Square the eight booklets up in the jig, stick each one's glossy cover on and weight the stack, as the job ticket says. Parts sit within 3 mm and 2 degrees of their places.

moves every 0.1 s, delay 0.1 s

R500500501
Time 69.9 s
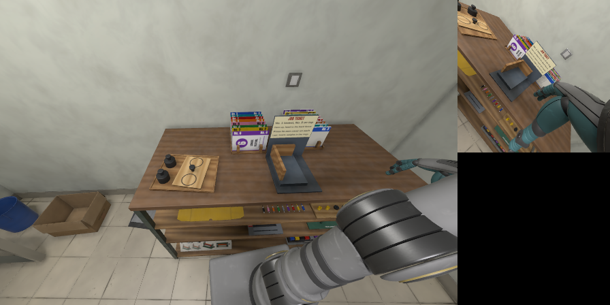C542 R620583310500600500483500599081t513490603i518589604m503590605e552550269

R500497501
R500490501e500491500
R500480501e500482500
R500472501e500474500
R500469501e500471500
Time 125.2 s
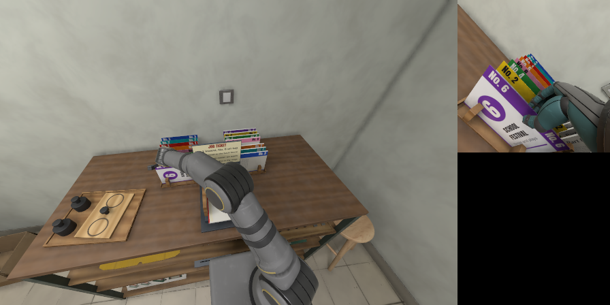C542 R435636378498599514483486598012t512527604i517551605m503552605e499568297

R501486500
R501476500
R501470501
R501472501
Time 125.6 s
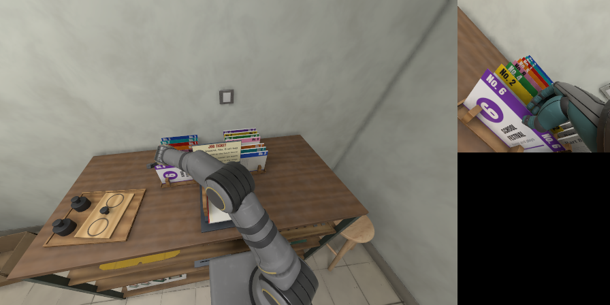C542 R435632378498599514483486598012t512526604i517551605m503552605e500568297

R500481503
R500490503
R501496503
hold
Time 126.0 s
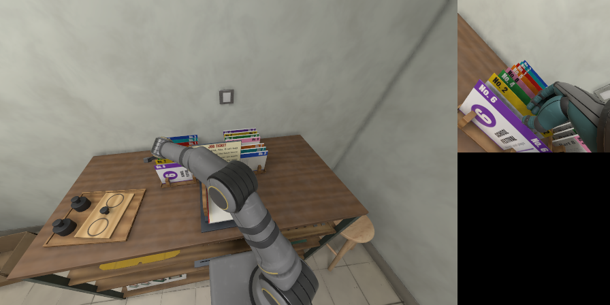C542 R435625378498599514483486598012t512526604i517551605m503552605e501567296

hold
hold
R501507501
R501515501
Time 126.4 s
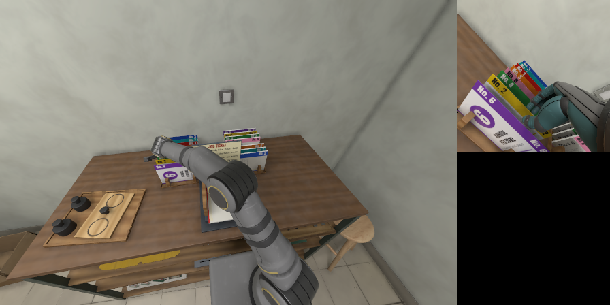C542 R435625379498599514483486598012t512526604i517551605m503552605e501567297

R501521500500500501500
R501522500
R501521500
R501519500
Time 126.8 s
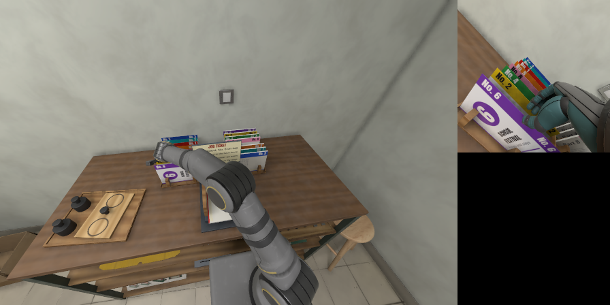C542 R435631379498599514483486598012t512526604i517551605m503552605e500568297

R501513500
hold
R501502500
hold
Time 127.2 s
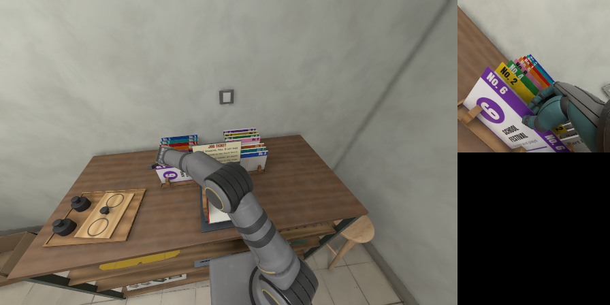C542 R435636379497599514483486598012t512526604i517551605m503552605e499569297

hold
Rt500502500i500498500m500497500
Rt500505500i500496500m500495500
Ri500496500m500495500
Rt500504500i500495500m500495500
Rt500504500i500495500m500495500
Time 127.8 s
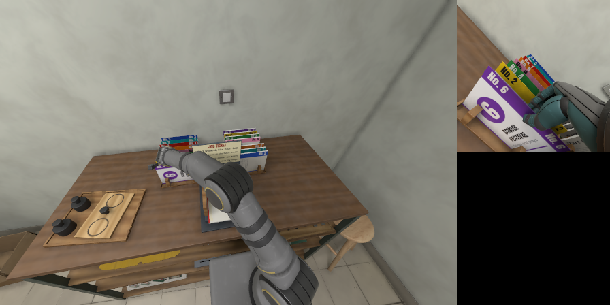C542 R435636379497599514483486598005t513530604i517548605m503548605e499569297

Rt500504500i500495500m500495500
Rt500504500i500496500
R502500497t501507497i500495498m500497498
R502500495t503522489i499486492m501493495
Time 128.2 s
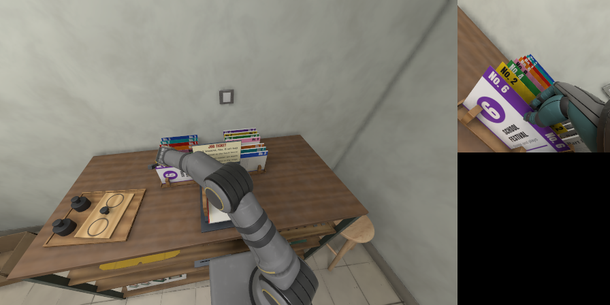C542 R435636379497599514483486598000t513533605i518544606m503543606e499569297

R502500497t505534479i498478486m501488492
R501499500t506536476i498476485m501487492
Ri499476485
Rm501486492
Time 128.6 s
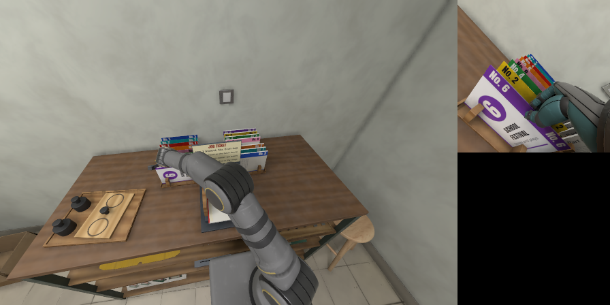C542 R435636378497599514483486598000t513536603i517543605m504543605e499568297

R501499501
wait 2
Rt502519491i499487494m501493496
Rt501500500i500499500m501500500
Rt500499500i500501500m500501500
Rt500499500i500501500m500502500
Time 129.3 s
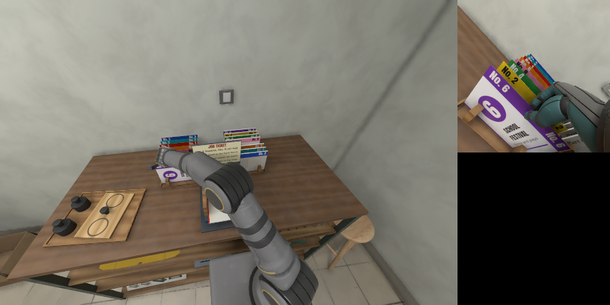C542 R435636378497599514483486598000t513534604i517544605m503544605e499568297

Rt500499499i500502499
Rt500498500i500503500m500503500
Rt500494500i500507500m500507500
Rm501506500
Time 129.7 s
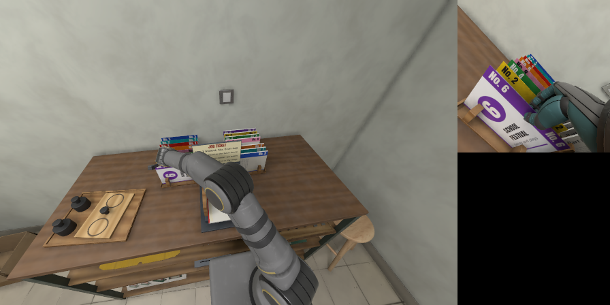C542 R435636378498599514483486598002t513532604i517546605m502547605e499568297

Rt500496501
hold
R501495500
R501486500
R501477500
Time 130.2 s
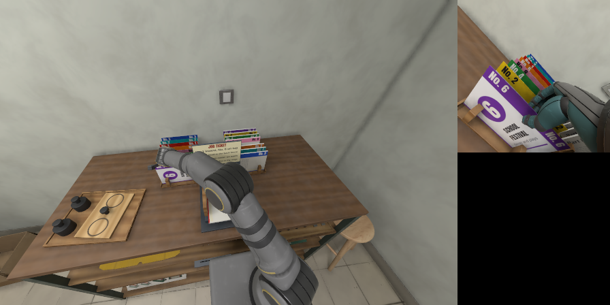C542 R435635378498599514483486598012t512527605i518552605m503552605e499568297

R501470500
R501472501
R501480503
hold
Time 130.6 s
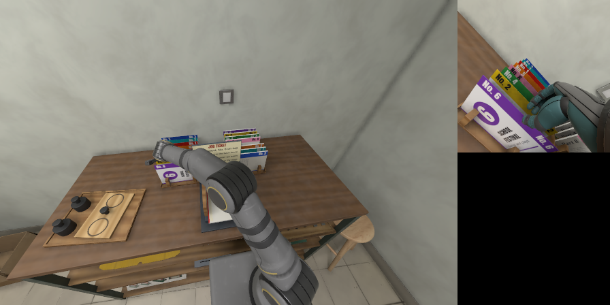C542 R435628378497599514483486598012t512527605i518552605m503552605e501567296

hold
hold
R501499501
hold
hold
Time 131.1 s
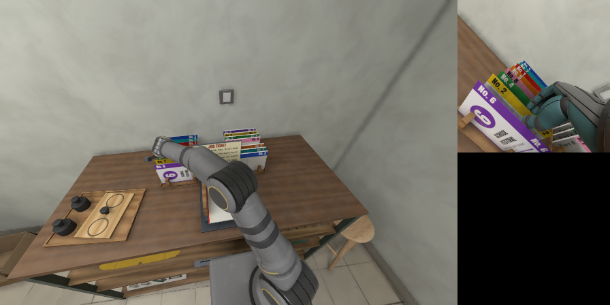C542 R435625379497599514483486598012t512527605i518552605m503552605e501567296

hold
R501507500
R501514500
R501520500
R501522501
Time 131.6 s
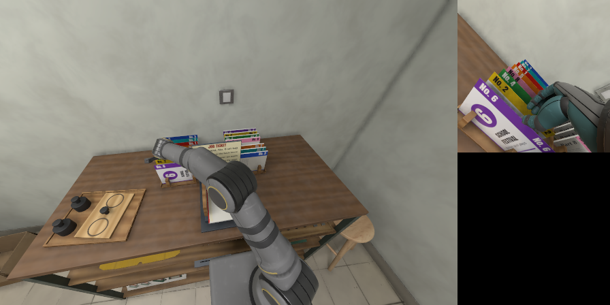C542 R435628379498599514483486598012t513527605i518552605m503552605e501567296

R501521501
R501519500500501500500
R501513500
hold
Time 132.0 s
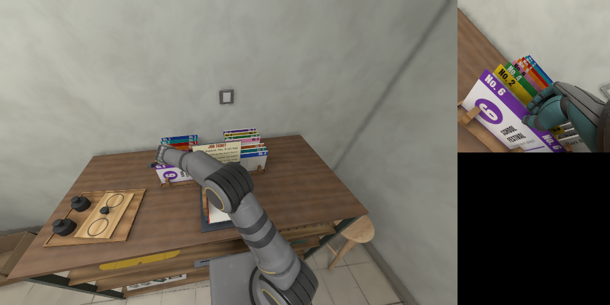C542 R435634379498599514484486598012t513527605i518552605m503552605e499569297

R501502500500500500500
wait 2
Rt500506500i500496500m500495500
hold
Rt500506500i500496500m500495500
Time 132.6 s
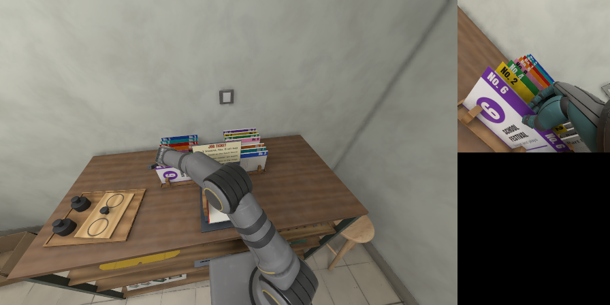C542 R435636379498599514484486598011t513528605i518551605m503551605e499569297

Rt500506500i500495500m500495500
Rt500505500m500495500
Ri500495500
R502500501t501509497i500495498m500497498
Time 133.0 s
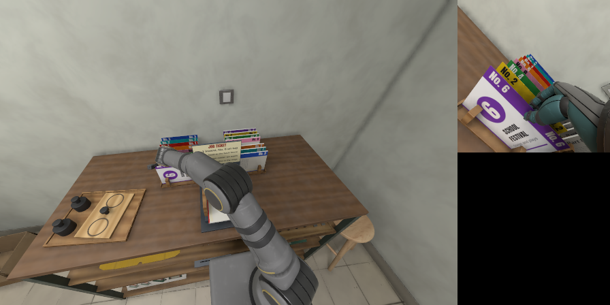C542 R435636379498599514484486598000t513534605i518546605m503545606e499569297

Rt503524488i499486493m501492495
Rt506536477i498478487m501487492
Rt506538473i497476485m501485491
R501499499t506537474i497476485
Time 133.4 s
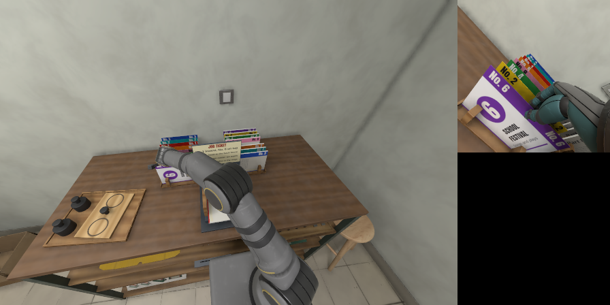C542 R435636379498599514484486598000t513537604i518544605m504545605e499569297

R502499496e503497500
R502499496t506536475
R501499498
R500499500
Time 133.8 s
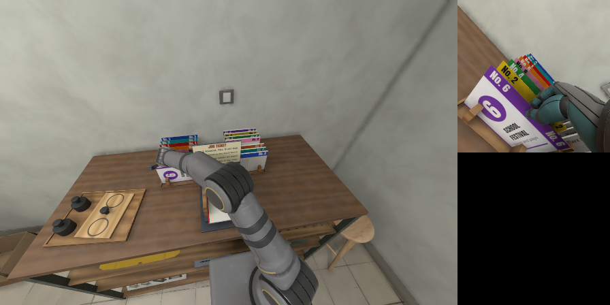C542 R435636378498599514484486598000t513537604i518544605m503545605e499568297

hold
R501499501
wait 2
Rt503520490i499487494m501492496
Rt499500500i500499500m500499500
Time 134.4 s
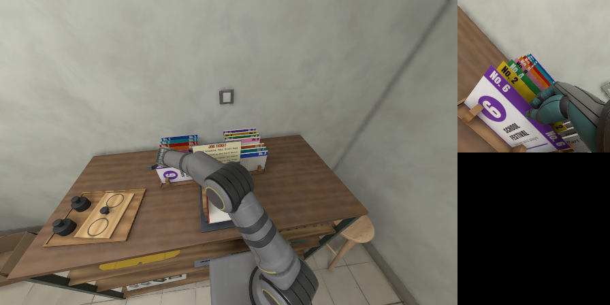C542 R435636378498599514484486598000t513537604i518544605m503545605e499569297

Rt500499500i499501500m500501500
Rt500499500i499502500m499502500
Rt500499499i500502499m500502499
Rt500499499i500503499m500503499
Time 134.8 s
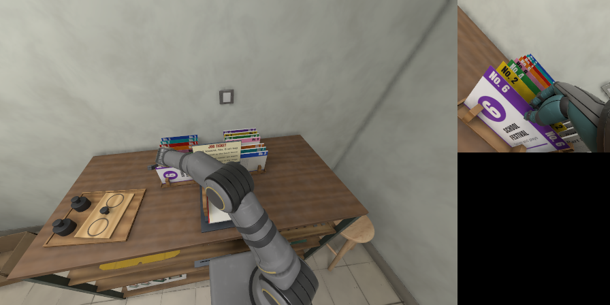C542 R435636378498599514484486598000t513534605i518546605m503546606e499569297

Rt500493500i500507500m500506500
Rt500493500m500505500
Ri500503500
Ri499500500
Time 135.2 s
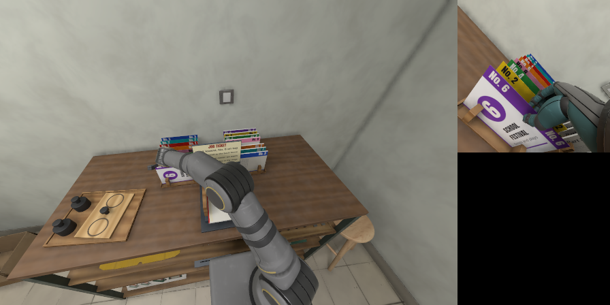C542 R435636378498599514484486598011t513529604i518552605m503552605e499569297

R501495500
R501486500
R501477500
R501470500
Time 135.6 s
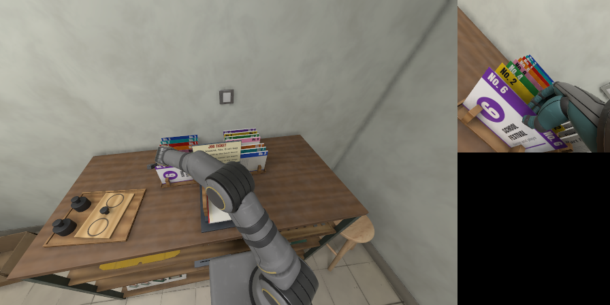C542 R435634378498599514484486598012t513527604i517552605m503552605e500568297

R501472501
R501480503
hold
hold
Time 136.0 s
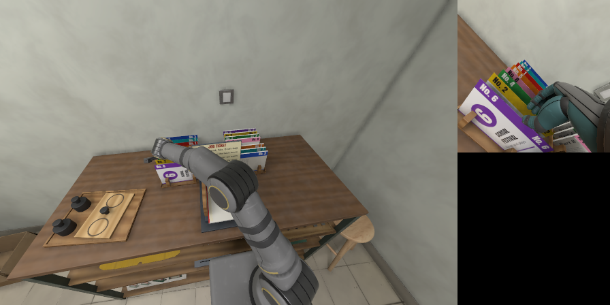C542 R435626378498599514484486598012t513527604i517552605m503552605e501567296

hold
R501499501
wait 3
R501507500
R501514500
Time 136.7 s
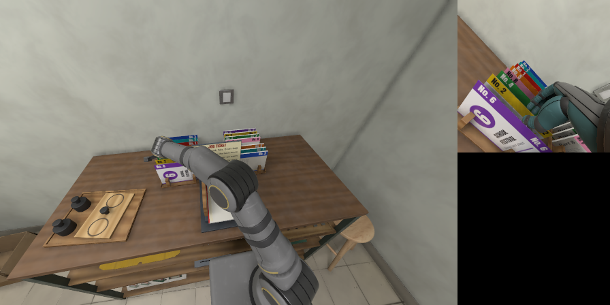C542 R435625379498599514484486598012t513527604i517552605m503552605e501567297

R501521500
R501522501
R501521501
R501519501
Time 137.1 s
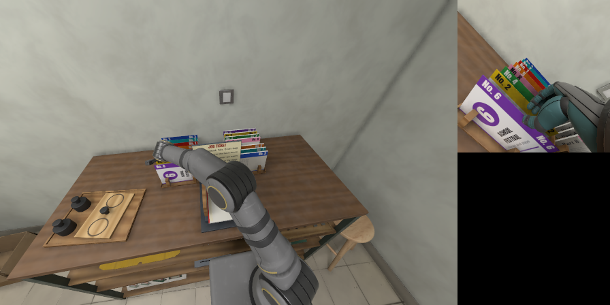C542 R435630379498599514484486598012t513527604i517552605m503552605e500568297

R501513500
hold
hold
hold
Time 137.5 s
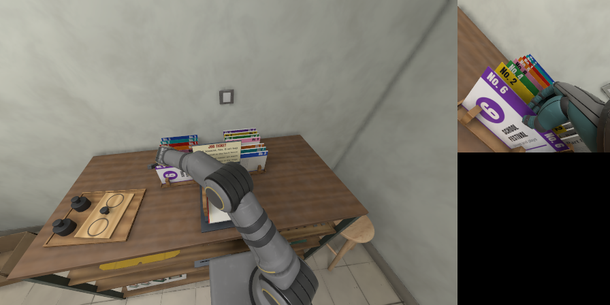C542 R435635379498599514484486598012t513527604i517552605m503552605e499569298

hold
Rt500501500i500499500m500497500
Rt500504500i500496500m500495500
hold
Ri500496500m500495500
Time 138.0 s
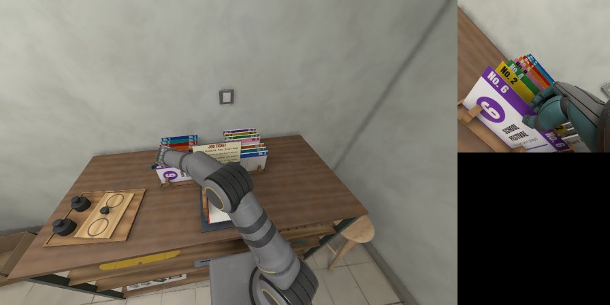C542 R435636379498599514484486598010t513528604i517551605m503550605e499569298

Rt500503500i500496500m500495500
Rt500503500i500496500m500495500
Rt500503500i500496500m500496500
Ri500496500m500499500
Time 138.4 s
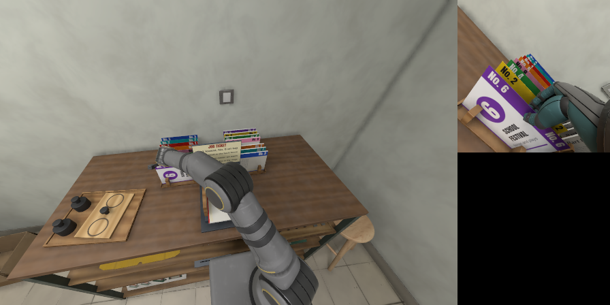C542 R435636379498599514484486598001t513532604i517546605m503544605e499569298

Rt501513495i500492496m500495497
Rt504527486i499483491m501490494
Rt506536476i498477485m501486491
R501499498i498478486
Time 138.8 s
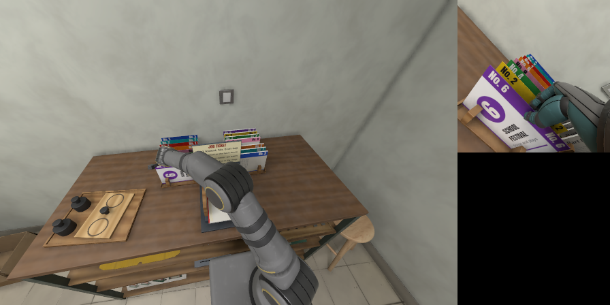C542 R435636379498599514484486598000t513534604i518542604m503543605e499569298

R502499495i498477485m500486491
R502499496t505533478
R501499499
hold
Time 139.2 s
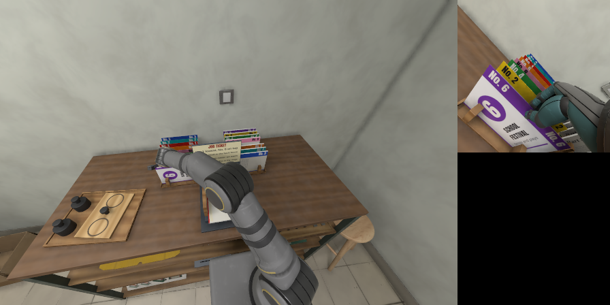C542 R435636378498599514484486598000t513536603i518542604m504543605e499568297

R501499501
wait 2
Rt502519491i499488494m500492496
Rt499500500i500499500m500499500
Rt500499500i501501500m500501500
Rt501499500i501501500m500502500
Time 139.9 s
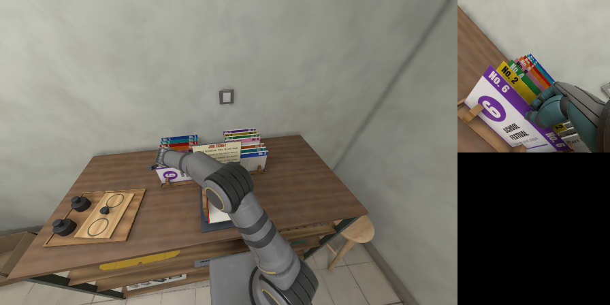C542 R435636378498599514484486598000t512534604i517543605m503543606e499568297

Rt501499499i500502499m500502499
Rt500498500i500503500m500503500
Rt500494500i500507500m501506500
Rm500506500
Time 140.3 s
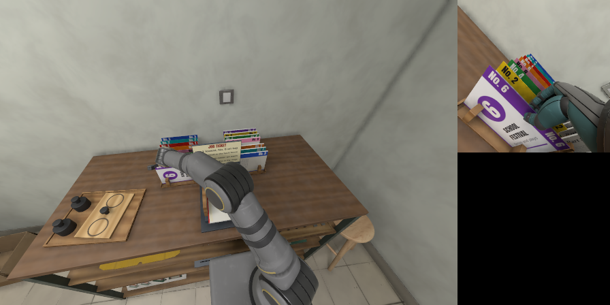C542 R435636378498599514484486598002t513532603i517546604m503546605e499568297

Rt500496501
Ri500502501
R501495501
R501486501
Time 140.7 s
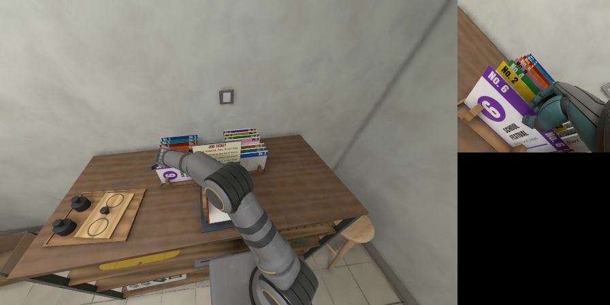C542 R435636378498599514484486598012t513527604i517552605m503552605e499568297

R501477501
R501469500
R501472500
R501480502
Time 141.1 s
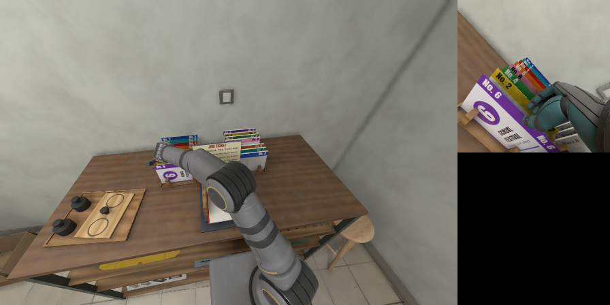C542 R435629378498599514484486598013t513527605i517552606m503552605e500567297

R501490503
R501496503
hold
hold
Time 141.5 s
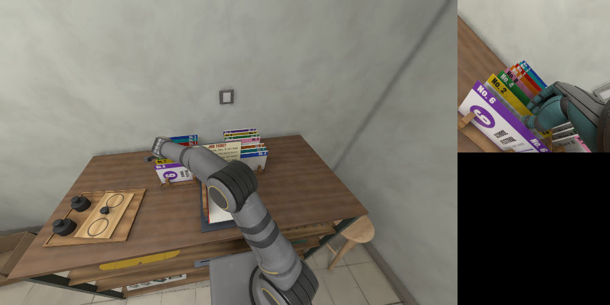C542 R435625379498599514484486598013t513527605i517552606m503552605e501567296

hold
R501507500
R501515500
R501521501
R501522501
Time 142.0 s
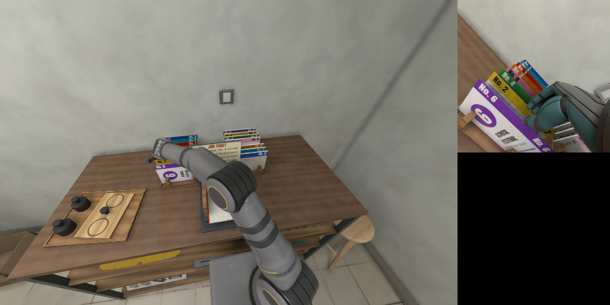C542 R435628379498599514484486598013t513527605i517552606m503552605e501567297

R501521501
R501519500
R501512500
hold
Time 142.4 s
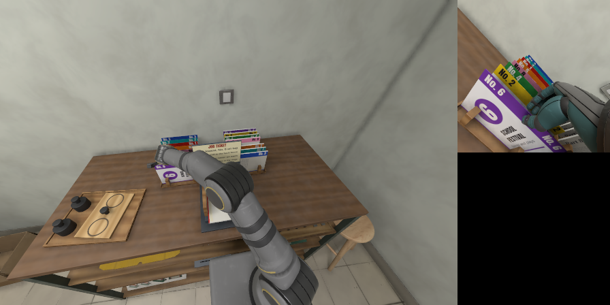C542 R435635379498599514484486598013t513527605i517552606m503552605e499569297

R501502500
hold
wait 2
Rt500506500i500494500m500496500
hold
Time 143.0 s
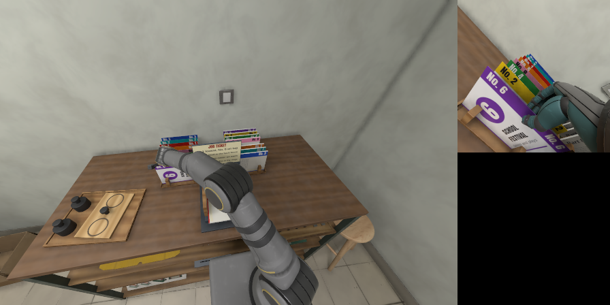C542 R435636379498599514484486598013t513527605i517552606m503552605e499569297

Ri500493500m500495500
Rt500505500i500493499m500495500
Rt500505500m500495500
Rt500503500m500495500
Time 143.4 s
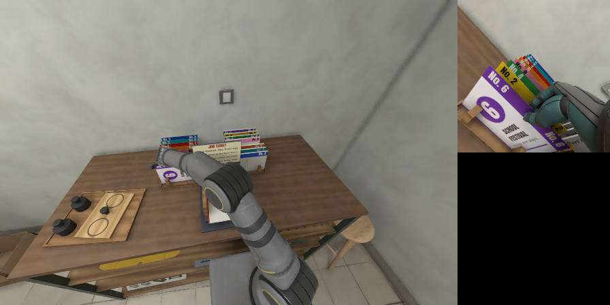C542 R435636379498599514484486598001t513532605i518545606m503546605e499569297

Rt501515494i499490496m500497498
Rt504529484i498480490m501493495
Rt506538473i497474483m501489491
Rt506535475i497473483m501488492
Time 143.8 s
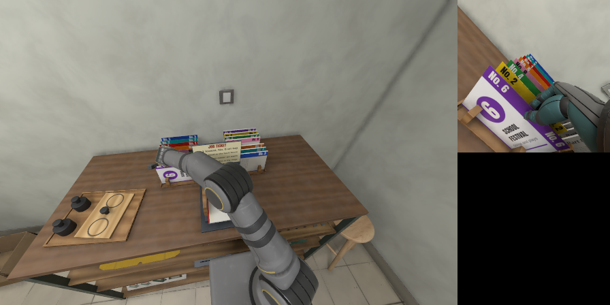C542 R435636379498599514484486598000t513535604i518543606m503544605e499569297

R502499499t506535476i497471483m500487493
R502499496
R502499495m501487493
R501499498
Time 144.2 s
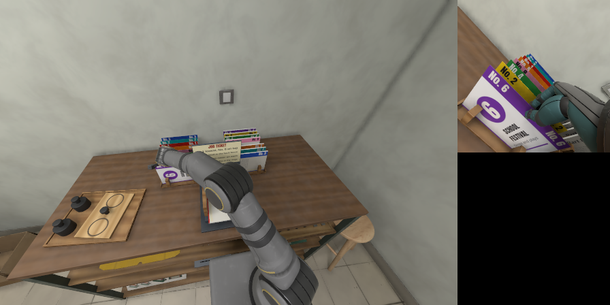C542 R435636378498599514484486598000t513536604i518543606m505544604e499569297

hold
R501500502
hold
hold
